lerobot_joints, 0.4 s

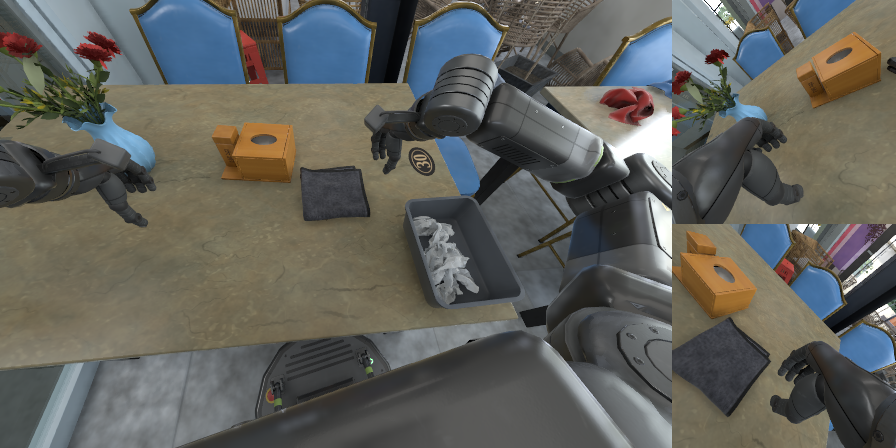R joints 77 61 -56 128 59 -89 58, 467 -238 147, -1 0 -100, 100 0 -1, 30, tips 15 24 124, 21 69 125, 4 69 125, -13 69 122, -28 71 109. L joints 123 64 -109 127 66 -70 69, 468 240 150, -1 0 -100, -100 0 1, 67, tips 15 -6 124, 21 -88 126, 4 -87 125, -13 -89 121, -27 -87 110. Torso joints 192. Base. Camera 138 -21 499, 48 -18 -86, -27 -96 4
{"right_j1.pos": 76.6, "right_j2.pos": 61.3, "right_j3.pos": -55.8, "right_j4.pos": 127.7, "right_j5.pos": 58.8, "right_j6.pos": -89.5, "right_j7.pos": 58.2, "right_grip.pos": 31, "right_thumb_x.pos": 15.0, "right_thumb_y.pos": 24.0, "right_thumb_z.pos": 124.0, "right_index_x.pos": 21.0, "right_index_y.pos": 69.2, "right_index_z.pos": 125.1, "right_middle_x.pos": 3.9, "right_middle_y.pos": 68.9, "right_middle_z.pos": 124.9, "right_ring_x.pos": -12.9, "right_ring_y.pos": 69.2, "right_ring_z.pos": 121.7, "right_little_x.pos": -27.7, "right_little_y.pos": 71.4, "right_little_z.pos": 109.4, "left_j1.pos": 122.7, "left_j2.pos": 64.2, "left_j3.pos": -109.1, "left_j4.pos": 127.5, "left_j5.pos": 66.0, "left_j6.pos": -69.9, "left_j7.pos": 68.7, "left_grip.pos": 70, "left_thumb_x.pos": 15.3, "left_thumb_y.pos": -5.8, "left_thumb_z.pos": 124.5, "left_index_x.pos": 20.9, "left_index_y.pos": -87.9, "left_index_z.pos": 125.6, "left_middle_x.pos": 3.7, "left_middle_y.pos": -87.3, "left_middle_z.pos": 125.1, "left_ring_x.pos": -12.6, "left_ring_y.pos": -88.6, "left_ring_z.pos": 121.5, "left_little_x.pos": -27.0, "left_little_y.pos": -86.6, "left_little_z.pos": 109.9, "t1.pos": 191.9, "forward.pos": 0.0, "left.pos": 0.0, "turn_left.pos": 0.0}

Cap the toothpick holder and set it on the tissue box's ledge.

{"done": true}
